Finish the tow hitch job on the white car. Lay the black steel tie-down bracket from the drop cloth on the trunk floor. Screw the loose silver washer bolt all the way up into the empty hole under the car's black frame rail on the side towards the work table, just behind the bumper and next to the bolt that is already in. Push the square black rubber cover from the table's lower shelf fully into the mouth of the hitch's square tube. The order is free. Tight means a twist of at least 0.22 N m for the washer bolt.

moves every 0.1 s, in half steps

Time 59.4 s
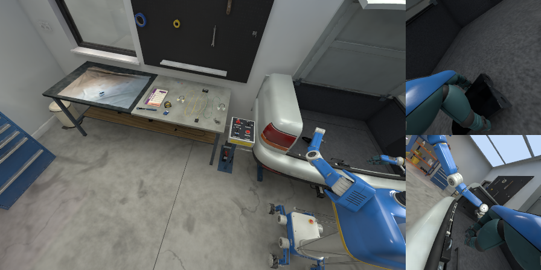C551 R858763403464591521421458546000t515537625i516557626m507545563e900767313 L798808481493600494421491439081t515499625i521402625m504404625e736755401

L499518498
L496514497
L496508497
L496504497
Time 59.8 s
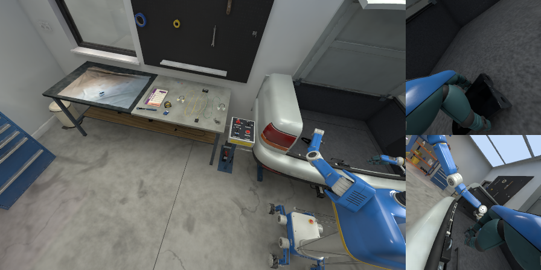C551 R858763403464591521421458545000t515537625i516557626m507545563e900767313 L798811481494600495421492439081t515499625i521402625m504404625e737756401

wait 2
L496504497t500469498i500521501m500512500
Lt500489500i500507501m500504500
Lt500501500i500499500m500499500
Lt500502500i500496500m500496500
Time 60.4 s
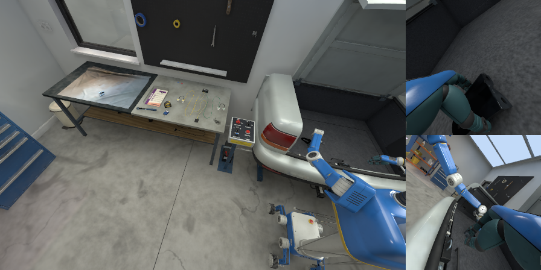C551 R858763403464591521421458545000t515537625i516557626m507545563e900767313 L798811481494600496421493439084t515501624i521402625m504404624e737756401

Lt500504501i500495500m500494501
Lt500509499i500493499m500488501
Lt501510498i500496499m500487501
Lt501506499m500488500
